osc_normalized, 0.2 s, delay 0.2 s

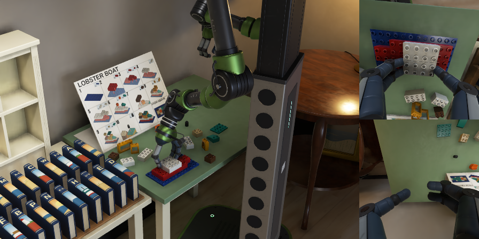R 259 -306 995, 0 0 -100, 26 97 0, 30, tips 0 -24 130, 12 23 131, -12 23 131. L 213 221 787, -1 -1 -100, 33 94 -1, 57, tips 0 37 144, 12 -37 146, -12 -37 146. Base. Camera -534 1718 1967, 36 -78 -51, -91 -42 1

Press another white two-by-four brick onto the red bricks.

[0.000, 0.000, 0.000, 0.000, 0.000, 0.000, 0.52, 0.000, 0.000, 0.000, 0.000, 0.000, 0.000, 0.000, 0.000, 0.000, 0.000, 0.000, 0.000, 0.000, 0.000, 0.000, 0.03, 0.000, 0.045, 0.005, 0.000, -0.035, 0.004, 0.000, -0.034, 0.004, 0.000, 0.000, 0.000]
